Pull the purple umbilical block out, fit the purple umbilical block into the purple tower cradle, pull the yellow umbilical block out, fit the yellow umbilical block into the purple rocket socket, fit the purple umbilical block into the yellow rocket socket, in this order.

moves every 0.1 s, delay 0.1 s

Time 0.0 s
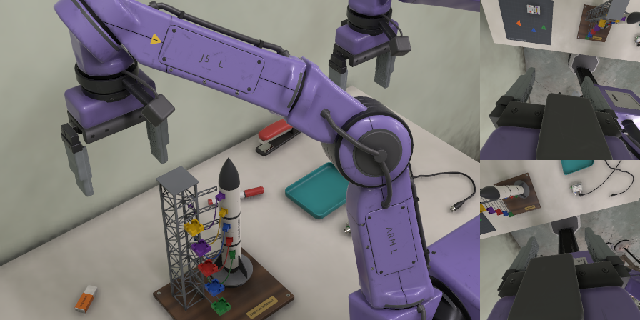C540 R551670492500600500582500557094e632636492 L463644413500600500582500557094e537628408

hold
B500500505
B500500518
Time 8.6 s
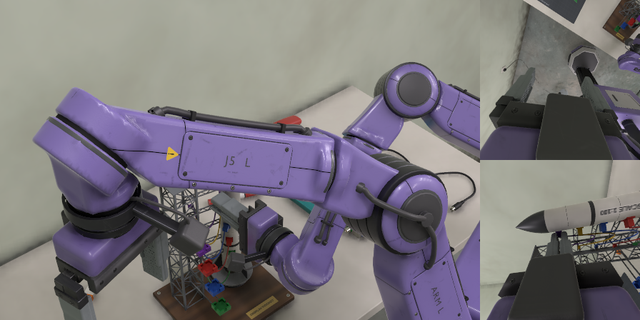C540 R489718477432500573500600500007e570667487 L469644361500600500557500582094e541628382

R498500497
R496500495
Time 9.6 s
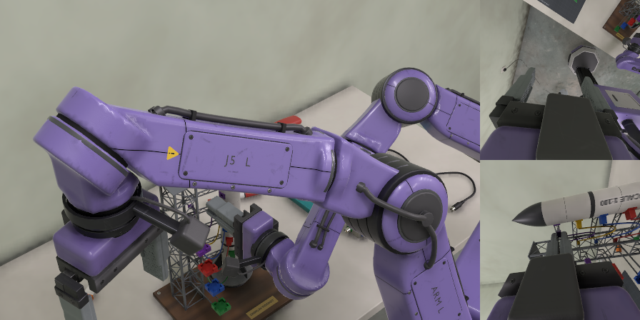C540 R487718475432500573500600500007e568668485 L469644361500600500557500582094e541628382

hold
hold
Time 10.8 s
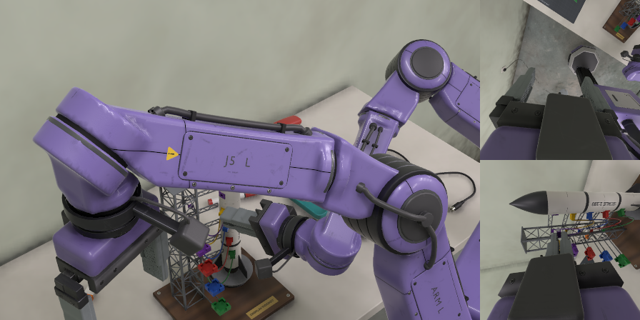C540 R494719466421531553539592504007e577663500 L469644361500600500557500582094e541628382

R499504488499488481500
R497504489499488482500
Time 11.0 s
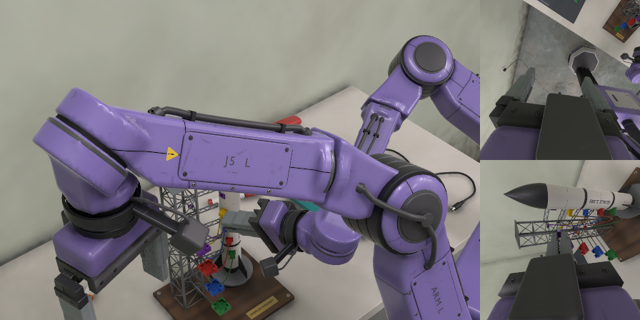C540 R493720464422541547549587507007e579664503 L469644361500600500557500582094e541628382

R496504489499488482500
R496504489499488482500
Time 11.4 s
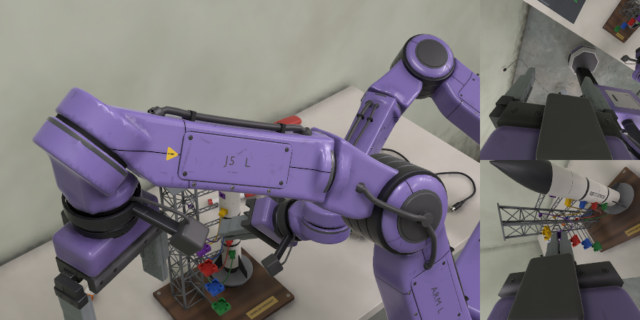C540 R492721460427559535567573516007e580666506 L469644361500600500557500582094e541628382

R497503489499488482500
R497503489499488482500
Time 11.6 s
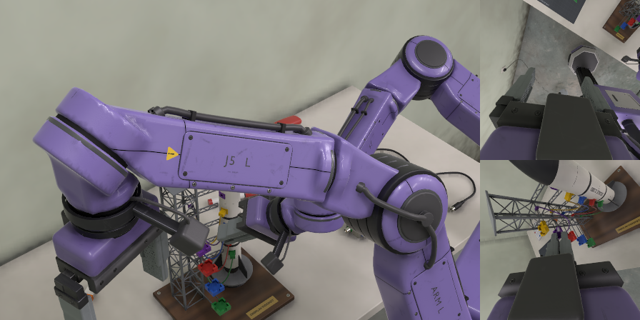C540 R492722458431566531572566519007e580667506 L469644361500600500557500582094e541628382

R497504489500488482500
R497504489500488482500
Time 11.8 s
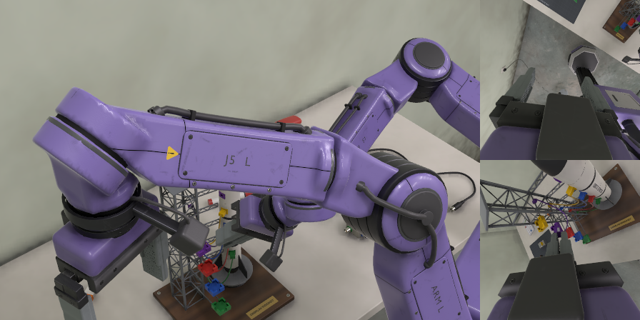C540 R491723456439576524579555526007e578668506 L469644361500600500557500582094e541628382

R496503489499488482500
R496503490499488481500
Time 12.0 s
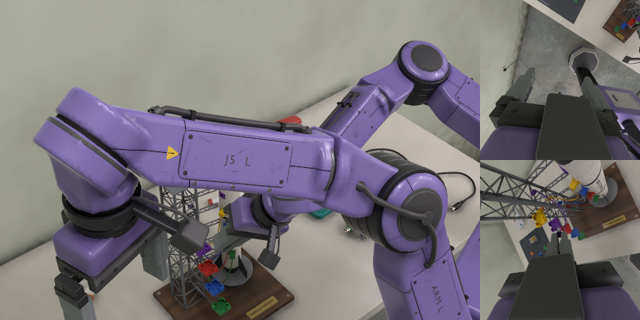C540 R490723454447582520583546533007e577669504 L469644361500600500557500582094e541628383

R496503492499488481500
R496503495499488482500
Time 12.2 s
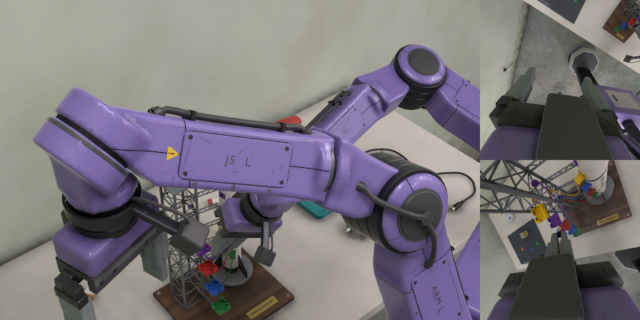C540 R490724452454587516585538537007e576669502 L469644361500600500557500582094e541628382

R494502499499488482500
R493502503500488482500
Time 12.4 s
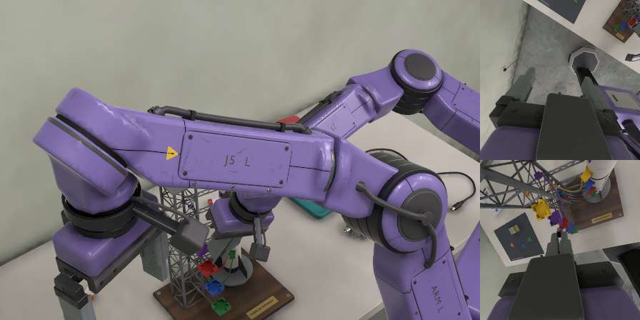C540 R488725452466593512585526545007e573670498 L469644361500600500557500582094e541628383

R492502507500488482500
R492503509500488483500
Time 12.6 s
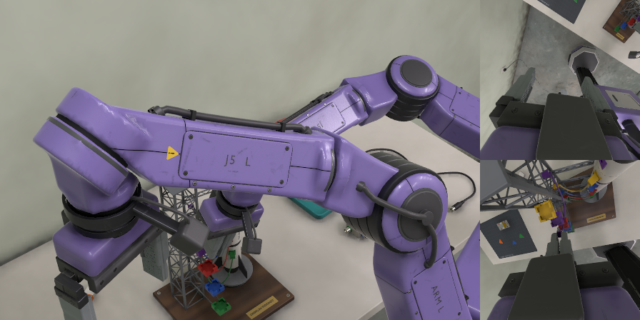C540 R487725453476597509584515552007e570671493 L469644361500600500557500582094e541628383

R492502510500490485500
R493501508500492488500
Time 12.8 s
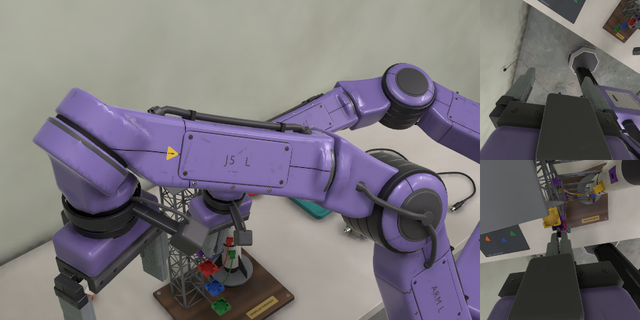C540 R485726455486599508581507558007e568672488 L469644361500600500557500582094e541628383

R496501505500494491500
R498501502500496495500
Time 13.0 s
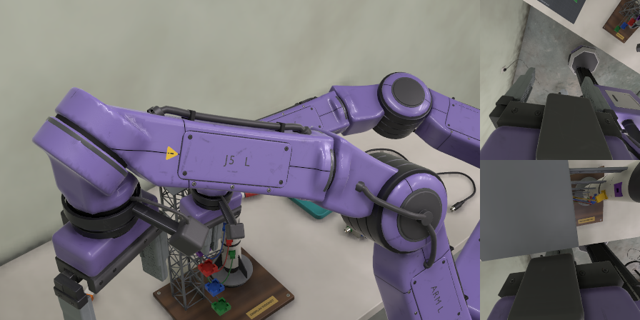C540 R484726456491599507580503560007e567672486 L469644361500600500557500582094e541628383

hold
hold
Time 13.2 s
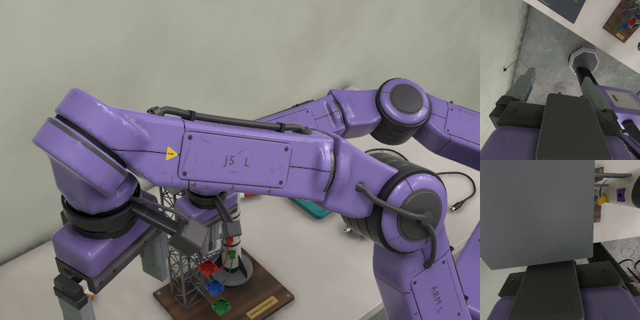C540 R484726456494600507578500562007e566673483 L469644361500600500557500582094e541628382

hold
R500500501
R500501501
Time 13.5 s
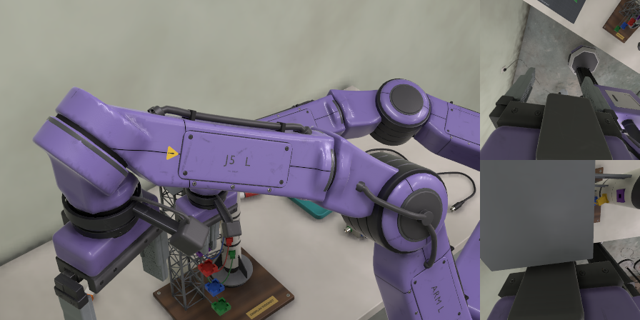C540 R484726456494600507578500562007e566673483 L469644361500600500557500582094e541628382

R499504501
R499506501
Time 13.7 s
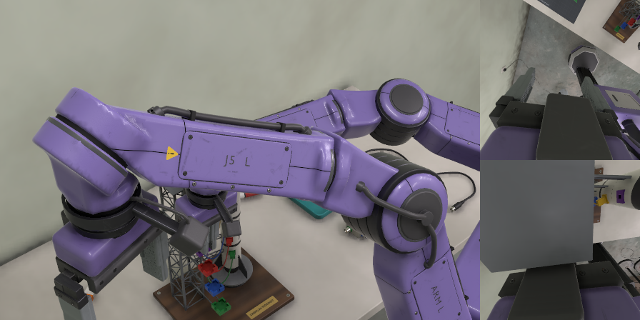C540 R484726456494600507578500562007e566673483 L469644361500600500557500582094e541628382

R499506501500500499500
R500505501
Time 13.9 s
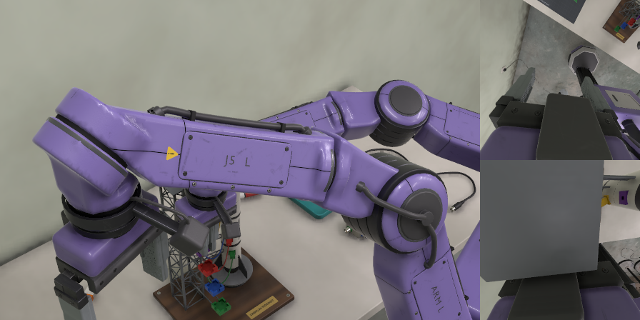C540 R484728456494600507578500562007e565674483 L469644361500600500557500582094e541628382

hold
hold
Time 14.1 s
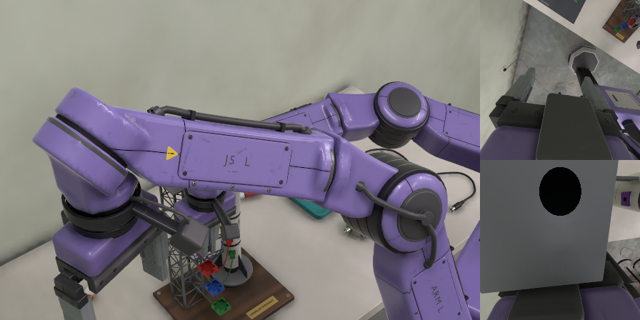C540 R484728456495600507578500562007e565675482 L469644361500600500557500582094e541628382

R500501500
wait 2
R500501500500500500515
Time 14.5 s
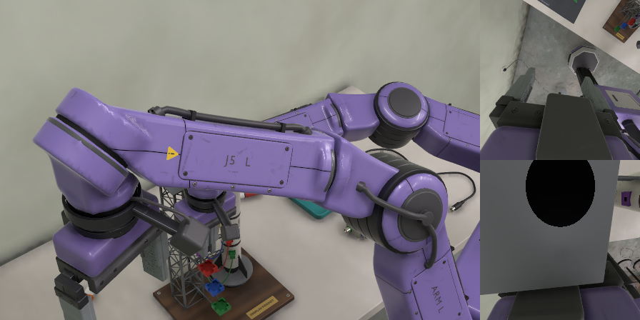C540 R484728456495600507578500562007e565675482 L469644361500600500557500582094e541628382

hold
hold
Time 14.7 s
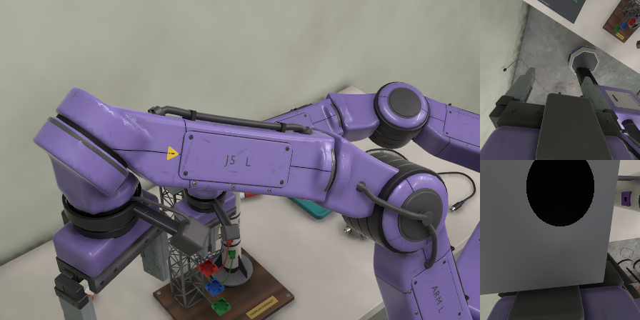C540 R484728456495600507578500562007e565675482 L469644361500600500557500582094e541628382

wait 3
R500499500
R500498500
R501494499500500502500
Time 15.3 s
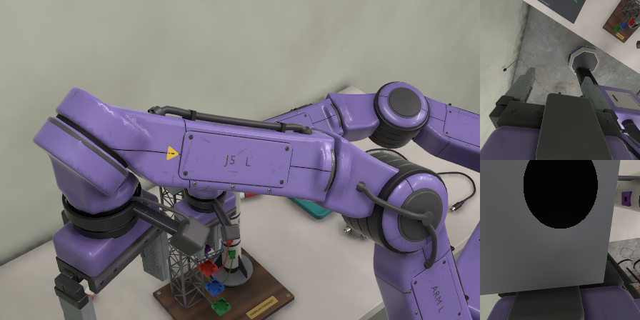C540 R484728456495600507578500562022e565675482 L469644361500600500557500582094e541628382

R503492498500502504500
R507492495500505509500
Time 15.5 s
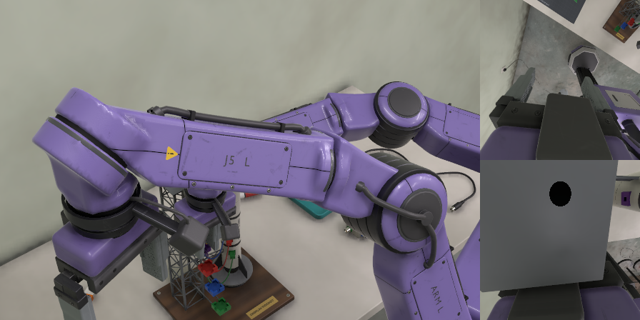C540 R484728456494600507578500562022e565674483 L469644361500600500557500582094e541628382

R510493492499508514500
R512495490498510518500
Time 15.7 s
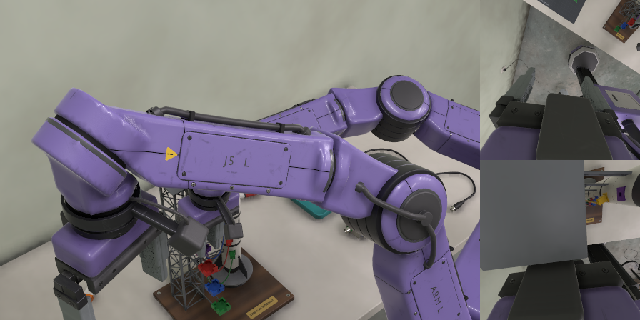C540 R485726455488599508580505559022e568672489 L469644361500600500557500582094e541628382

R512495491498510519500
R511497494498510519500
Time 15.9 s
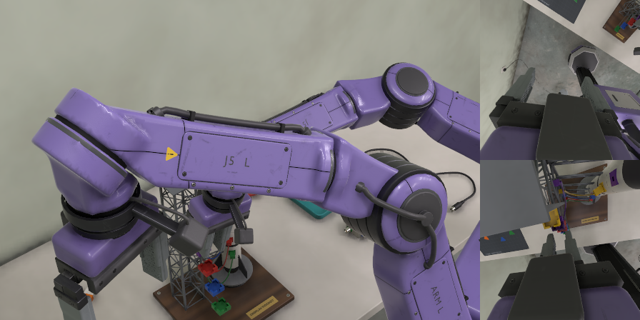C540 R487725454479597508582513555022e570671493 L469644361500600500557500582094e541628382

R510499499498511519500
R509501504498511519500
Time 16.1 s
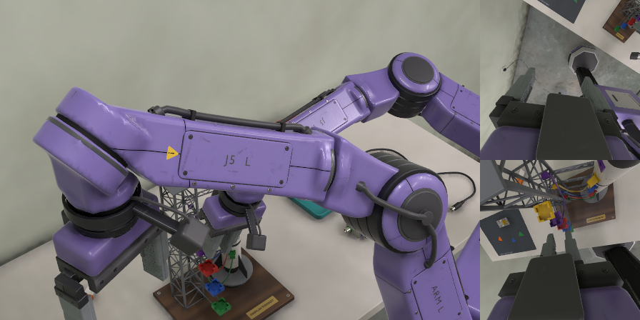C540 R489724452465593509583527548022e575670501 L469644361500600500557500582094e541628382

R508502508498511518500
R507503510498510518500e514506522
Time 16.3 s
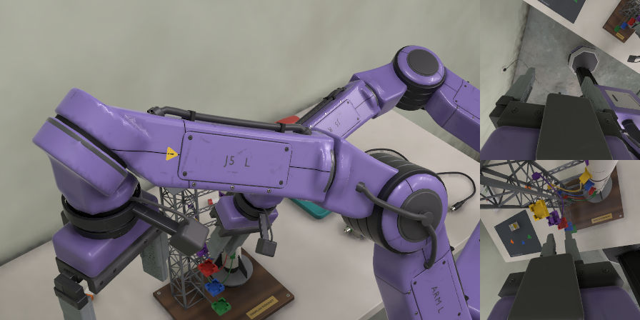C540 R491725453454588511583538542022e578670506 L469644361500600500557500582094e541628382

R506503511498511519500
R506504511498511519500
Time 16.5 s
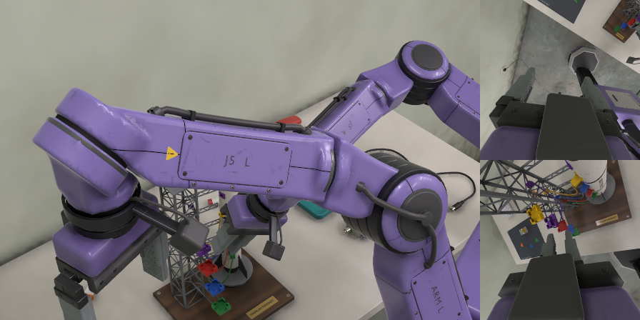C540 R492725455447584512581546537022e579670508 L469644361500600500557500582094e541628382

R507503510498511519500
R507503510498510518500
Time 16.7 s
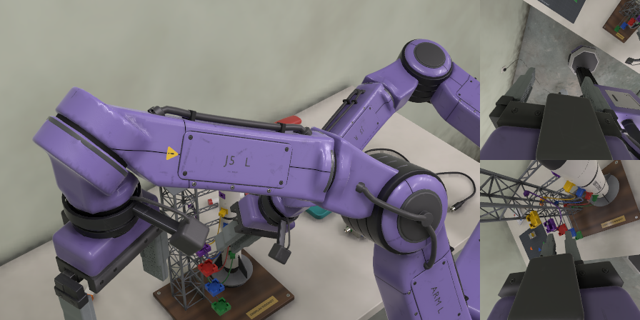C540 R493726457436575516576559529022e583672512 L469644361500600500557500582094e541628382

R507502510499511519500
R506502511499511519500
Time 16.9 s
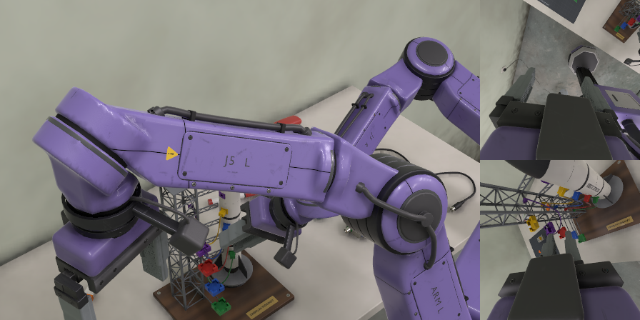C540 R495726459428567520570568524022e584672514 L469644361500600500557500582094e541628382

R506503511499511519500
R506502511498511519500
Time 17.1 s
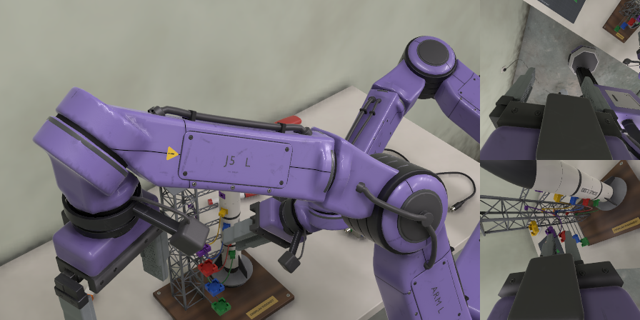C540 R496727461422558525562576519022e584672514 L469644361500600500557500582094e541628382

R506502511498511519500
R506502511499510519500
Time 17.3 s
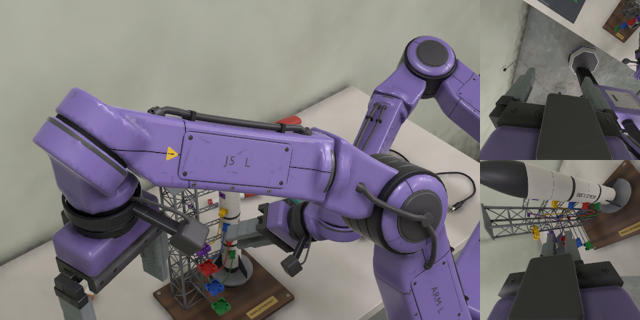C540 R497727463419551529556582515022e584672514 L469644361500600500557500582094e541628382

R505502511499510519500
R502501511499511519500
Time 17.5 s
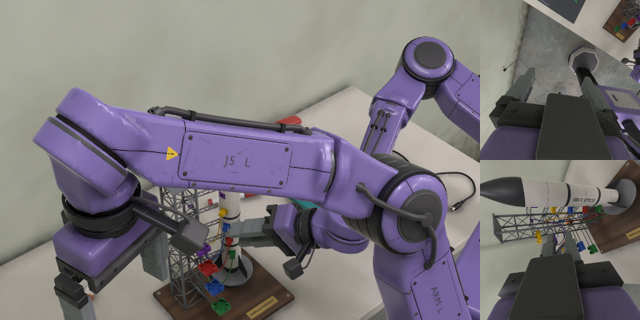C540 R498728465415541534546588510022e583672513 L469644361500600500557500582094e541628382

R498501512499511519500
R494500512499511519500
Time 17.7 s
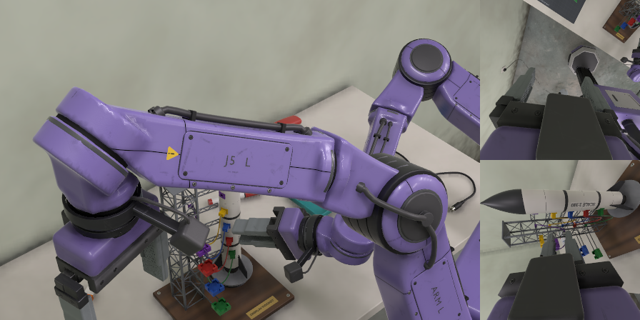C540 R498728467413530539536593507022e581672511 L469644361500600500557500582094e541628382

R490500513499511519500e483507481
R488499512498510518500
